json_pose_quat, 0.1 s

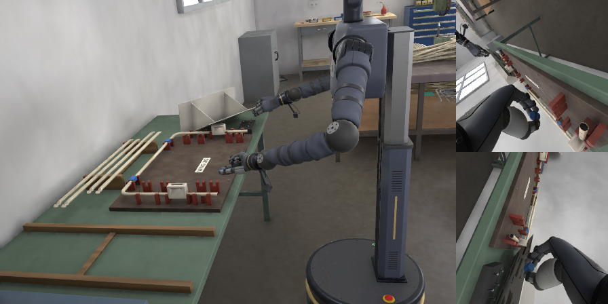R 491 -424 929, 76 -46 -46, 58 80 14, 11, tips 15 33 124, 24 58 126, 7 59 125, -10 43 56, -22 42 51. L 552 255 912, 98 0 -20, 6 95 29, 11, tips 14 -32 124, 24 -58 125, 6 -58 124, -10 -43 56, -22 -41 51. Base. Camera 228 1638 1562, 20 -91 -37, -98 -17 -11
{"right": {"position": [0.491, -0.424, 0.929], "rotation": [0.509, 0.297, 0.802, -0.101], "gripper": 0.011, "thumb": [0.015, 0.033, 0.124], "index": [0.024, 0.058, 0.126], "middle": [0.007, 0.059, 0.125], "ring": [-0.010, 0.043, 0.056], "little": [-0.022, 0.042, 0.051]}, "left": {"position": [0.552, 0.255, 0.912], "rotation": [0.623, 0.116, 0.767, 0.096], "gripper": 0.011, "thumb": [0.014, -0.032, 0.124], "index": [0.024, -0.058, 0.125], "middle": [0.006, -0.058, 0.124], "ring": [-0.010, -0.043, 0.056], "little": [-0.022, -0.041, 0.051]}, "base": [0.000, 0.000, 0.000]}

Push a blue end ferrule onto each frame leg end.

{"right": {"position": [0.483, -0.406, 0.920], "rotation": [0.574, 0.189, 0.789, -0.115], "gripper": 0.000, "thumb": [0.015, 0.044, 0.121], "index": [0.023, 0.052, 0.124], "middle": [0.006, 0.054, 0.123], "little": [-0.021, 0.041, 0.052]}, "left": {"position": [0.516, 0.301, 0.899], "rotation": [0.669, 0.128, 0.725, 0.104], "gripper": 0.000, "thumb": [0.015, -0.042, 0.121], "index": [0.022, -0.052, 0.123], "middle": [0.006, -0.053, 0.122], "little": [-0.021, -0.041, 0.051]}}
